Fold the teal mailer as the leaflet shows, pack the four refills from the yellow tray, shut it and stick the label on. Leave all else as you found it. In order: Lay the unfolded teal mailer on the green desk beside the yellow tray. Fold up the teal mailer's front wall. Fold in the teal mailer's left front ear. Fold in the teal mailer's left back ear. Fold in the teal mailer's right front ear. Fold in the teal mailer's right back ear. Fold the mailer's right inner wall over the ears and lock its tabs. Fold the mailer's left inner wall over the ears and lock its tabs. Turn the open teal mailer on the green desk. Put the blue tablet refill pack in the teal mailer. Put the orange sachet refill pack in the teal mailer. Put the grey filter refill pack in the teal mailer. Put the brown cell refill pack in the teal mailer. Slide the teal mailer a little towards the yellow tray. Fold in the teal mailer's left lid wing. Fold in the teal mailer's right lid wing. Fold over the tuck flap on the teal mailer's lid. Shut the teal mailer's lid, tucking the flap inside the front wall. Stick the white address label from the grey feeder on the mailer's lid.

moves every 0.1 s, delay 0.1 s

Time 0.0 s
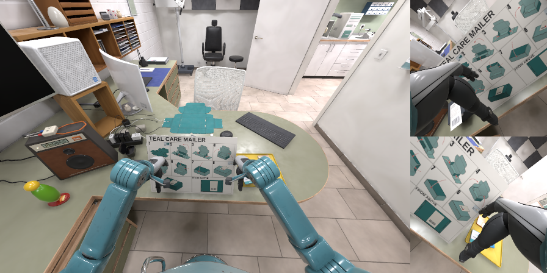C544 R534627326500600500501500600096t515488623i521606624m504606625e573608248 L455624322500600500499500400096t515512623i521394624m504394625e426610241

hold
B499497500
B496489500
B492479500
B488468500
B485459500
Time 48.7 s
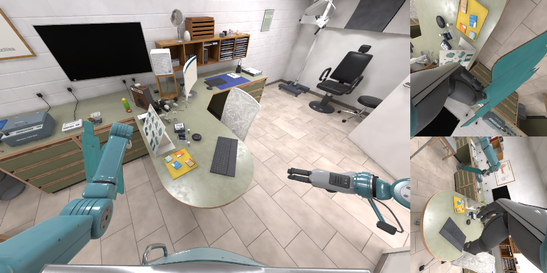C544 R586608310500587550406483530070t515504624i521589626m504589625e625568212 L388621361413550497468439428000t515463624i521451625m503450625e423594278

L530455525517490481500e500483520
L533450523516490479500t503470485m502508496e501481521
L535447520515491478500e499479520
L536446517514492478500e501479519
L539448511511492476500m500507497e503479518
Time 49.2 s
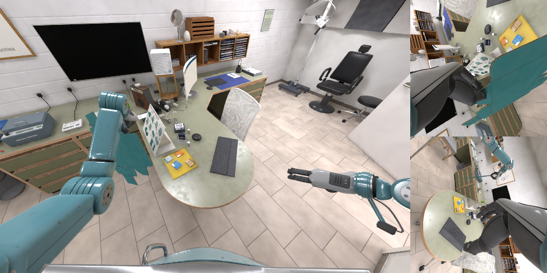C544 R586608310500587550406483530070t515504624i521589626m504589625e625568212 L407596373438579502465476409000t515462624i521451625m506449626e423584289

L544451505508491473500e502478517
L545460500504490473500e499479514
L544474494498490474500e499483511
L543484489494491475500t505472486m499509495e502488509
L542488486491491476500e503490507
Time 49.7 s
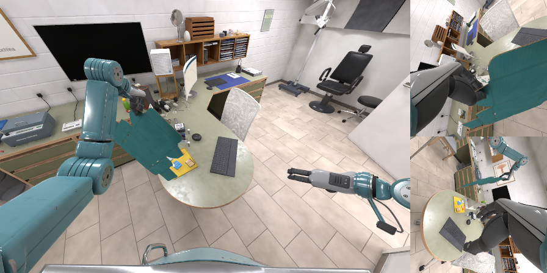C544 R586608310500587550406483530070t515504624i521589626m504589625e625568212 L431578372481598499476494403000t514461624i521451625m505448627e424574296

L540488484489490477500e501489506
L538487482487490479500m501510495e499488506
L536485480486490480500e498488506
L535485479484489481500e498488506
R500500500 L531484479484490484500e498488505
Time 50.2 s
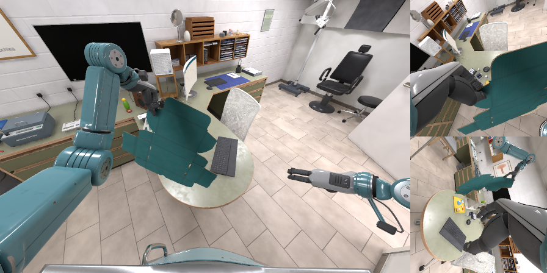C544 R586608310500587550406483530070t515504624i521589626m504589625e625568212 L453570361520595477489478403000t515462624i521451625m503449626e424568299

L526485480484491487500e493487504
L523485480484491488500e487485503
L522484479483491489500e484483502
L520485479484491491500e487484502
L516487482486493493500e491487502
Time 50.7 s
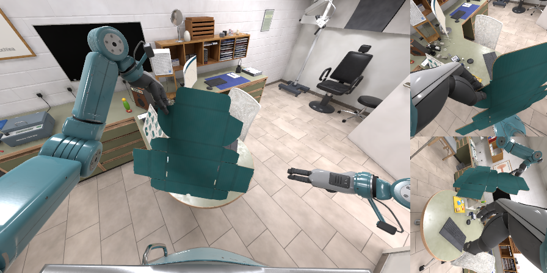C544 R586608310500587550406483530070t515504624i521589626m504589625e625568212 L467562349544579457498453412000t515462624i521451625m503449626e419560301

L510491488490495495500e493491501
L504496495
L501499499498499499500
L500500501499500499500
L500500501
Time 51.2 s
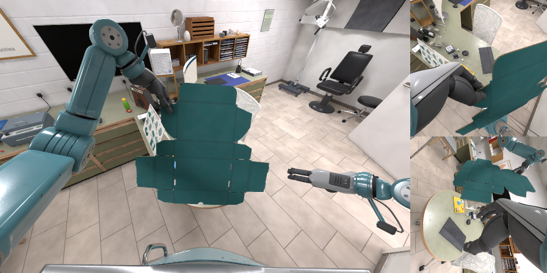C544 R586608310500587550406483530070t515504624i521589626m504589625e625568212 L470559346549573453500445416000t515462624i521451625m504450625e417558301

hold
hold
B504502499
B515507495
B527513490
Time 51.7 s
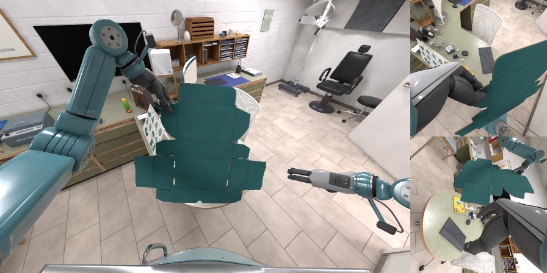C544 R586608310500586550406482530070t515504624i521589626m504589625e624569214 L470559346549573453500446416000t515462624i521451625m504450625e417558303

L498502505499500499500 B532516488
L497502506 B527514490
B514507495
hold
hold
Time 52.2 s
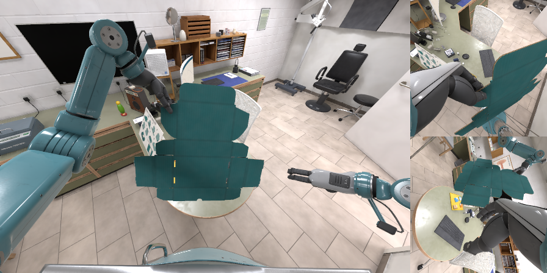C544 R586608309500587550406483530070t515504624i521589626m504589625e626568211 L470559346550572452499445417000t515462624i521451625m504450625e418558300

hold
hold
hold
hold
hold
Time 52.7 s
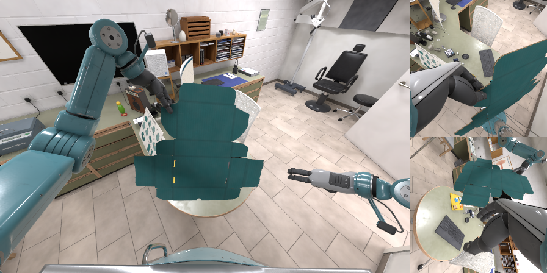C544 R586608310500587550406483530070t515504624i521589626m504589625e625568211 L470559346550572452499445416000t515462624i521451625m504450625e418558300

hold
hold
hold
L499501501
R500503499e498507500 L500503499e500503500
